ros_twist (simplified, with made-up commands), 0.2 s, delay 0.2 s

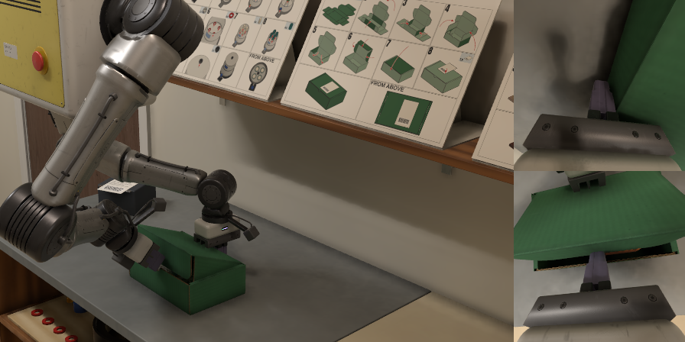R 174 4 86, 71 -1 -71, -2 -100 0, 0. L 344 0 36, -1 0 -100, -100 3 1, 0. Base. Camera -735 -1294 855, 64 69 -34, 74 -68 1

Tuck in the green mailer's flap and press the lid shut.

right_twist: {linear: {x: -0.002, y: -0.001, z: -0.005}, angular: {x: 0.00, y: 0.00, z: 0.00}}
right_gripper: {position: 0.000}
left_twist: {linear: {x: 0.000, y: 0.000, z: 0.000}, angular: {x: 0.00, y: 0.00, z: 0.00}}
left_gripper: {position: 0.000}
cmd_vel: {linear: {x: 0.000, y: 0.000}, angular: {z: 0.00}}
